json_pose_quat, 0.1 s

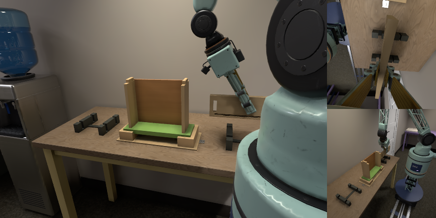R 83 -457 171, -50 -7 -87, -1 -100 8, 14. Camera 168 299 431, 30 -89 -34, -95 -30 -5
{"arm": {"position": [0.083, -0.457, 0.171], "rotation": [0.038, 0.966, -0.014, -0.256], "gripper": 0.014}}

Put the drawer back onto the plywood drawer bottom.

{"arm": {"position": [0.106, -0.481, 0.210], "rotation": [0.120, 0.958, -0.035, -0.258], "gripper": 0.000}}
